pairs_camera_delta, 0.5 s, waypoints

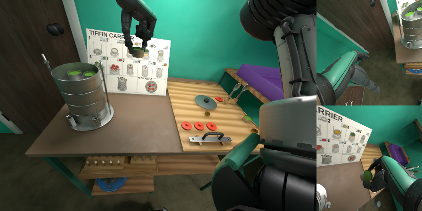R -66 -187 367, -7 79 61, 63 -44 64, 22, tips 15 21 124, 15 71 125, 7 45 63, -10 42 56, -22 42 51. L -416 27 103, -14 74 65, 56 61 -57, 96, tips 15 12 123, 21 -106 124, 4 -106 125, -13 -107 122, -28 -104 102. Base. Head -35 29. Camera 395, 14 -74 -65

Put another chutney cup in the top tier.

R: position x=-116 y=+5 z=-46 rotation rx=+0.7 ry=-2.6 rz=-1.1 grip=-14 thumb thumb_x=+1 thumb_y=+11 thumb_z=-2 index index_x=+1 index_y=-11 index_z=-2 middle middle_x=+0 middle_y=+0 middle_z=+1 ring ring_x=+0 ring_y=+0 ring_z=+1 little little_x=+1 little_y=+0 little_z=+0 | L: position x=+0 y=+0 z=+0 | base forward=+0 left=+0 turn_left=+0.1 | head pan=+0.1 tilt=+0.0
